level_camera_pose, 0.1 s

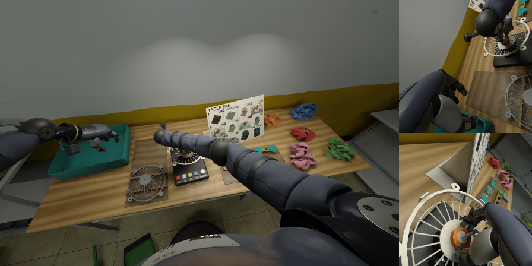R -79 680 428, 2 100 -1, 93 -2 36, 34, tips 14 22 124, 25 71 125, 6 71 125, -10 42 56, -22 42 51. L -392 483 331, -7 100 5, -58 0 -82, 26, tips 15 -19 124, 15 -76 125, 6 -44 74, -10 -40 66, -21 -39 60. Camera 787, 0 77 64, 100 0 0
R480670357502600499593498536034t500500500i500500500m500500500r500500500l500500500 L402621333493600505442500418026t500500500i500500500m500500500r500500500l500500500

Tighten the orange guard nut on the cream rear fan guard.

R480670357502600499593498536019t505524493i498488497m500490497r500501500
